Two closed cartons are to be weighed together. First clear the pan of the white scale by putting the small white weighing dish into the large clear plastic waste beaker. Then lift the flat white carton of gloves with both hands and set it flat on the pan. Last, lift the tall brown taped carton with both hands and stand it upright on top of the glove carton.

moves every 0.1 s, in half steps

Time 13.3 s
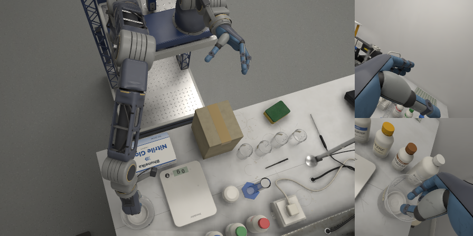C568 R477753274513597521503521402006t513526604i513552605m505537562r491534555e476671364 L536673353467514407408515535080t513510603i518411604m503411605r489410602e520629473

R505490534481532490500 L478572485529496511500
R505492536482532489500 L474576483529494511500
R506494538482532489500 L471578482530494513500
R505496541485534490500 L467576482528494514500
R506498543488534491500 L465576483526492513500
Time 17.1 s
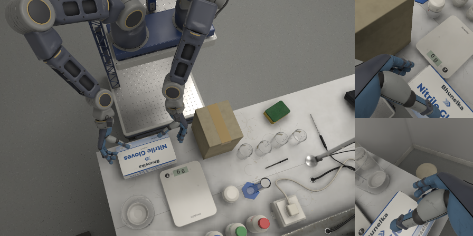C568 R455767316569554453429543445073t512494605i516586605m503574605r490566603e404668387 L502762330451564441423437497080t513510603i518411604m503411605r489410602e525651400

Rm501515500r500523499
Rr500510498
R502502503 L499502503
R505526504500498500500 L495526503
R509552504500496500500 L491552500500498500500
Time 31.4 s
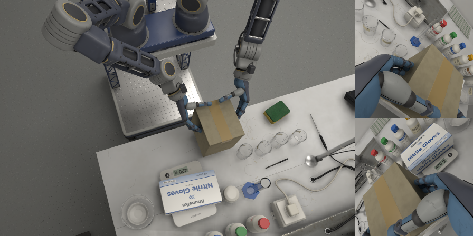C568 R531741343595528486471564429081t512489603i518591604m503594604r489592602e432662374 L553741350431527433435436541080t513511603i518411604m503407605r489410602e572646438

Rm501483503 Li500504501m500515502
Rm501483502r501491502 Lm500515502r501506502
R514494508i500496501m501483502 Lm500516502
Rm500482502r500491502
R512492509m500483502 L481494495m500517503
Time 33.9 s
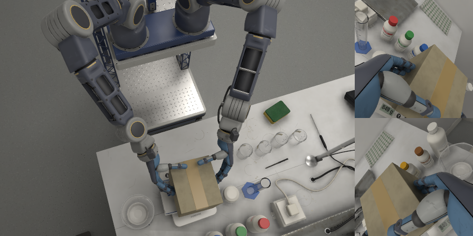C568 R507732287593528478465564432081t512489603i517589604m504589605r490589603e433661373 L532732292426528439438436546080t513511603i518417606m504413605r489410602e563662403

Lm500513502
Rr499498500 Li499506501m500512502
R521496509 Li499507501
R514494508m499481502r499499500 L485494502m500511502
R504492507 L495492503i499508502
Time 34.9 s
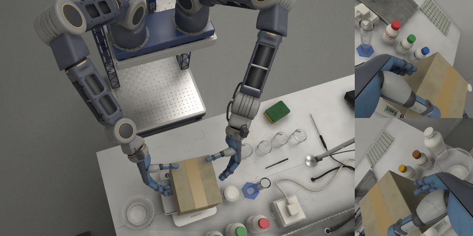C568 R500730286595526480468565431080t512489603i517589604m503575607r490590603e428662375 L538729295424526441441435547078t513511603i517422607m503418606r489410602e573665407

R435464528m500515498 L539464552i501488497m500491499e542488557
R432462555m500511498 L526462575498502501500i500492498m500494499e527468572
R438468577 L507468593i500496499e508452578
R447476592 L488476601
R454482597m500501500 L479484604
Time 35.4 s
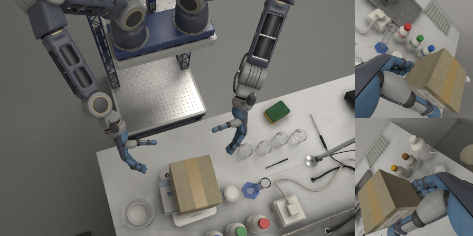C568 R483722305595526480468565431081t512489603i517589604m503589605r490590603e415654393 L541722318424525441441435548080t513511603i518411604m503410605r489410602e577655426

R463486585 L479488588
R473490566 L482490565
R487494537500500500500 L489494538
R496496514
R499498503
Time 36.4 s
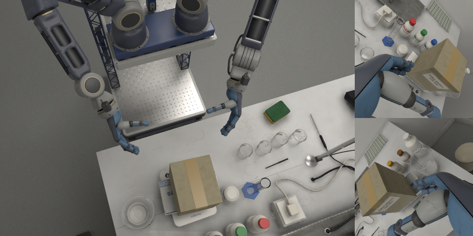C568 R478720316594526480467565431081t512489603i517589604m503589605r490590603e408651406 L538720330423525441441435548080t513511603i518411604m503410605r489410602e573647437

hold
hold
hold
hold
hold
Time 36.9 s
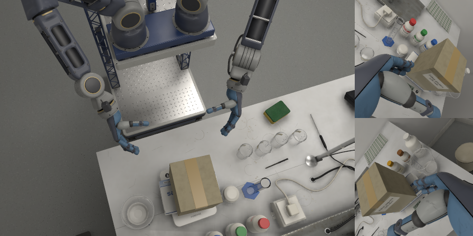C568 R478720316594526480468565431081t512489603i517589604m503589605r490590603e408651406 L538720330423525441441435548080t513511603i518411604m503410605r489410602e573647437

done
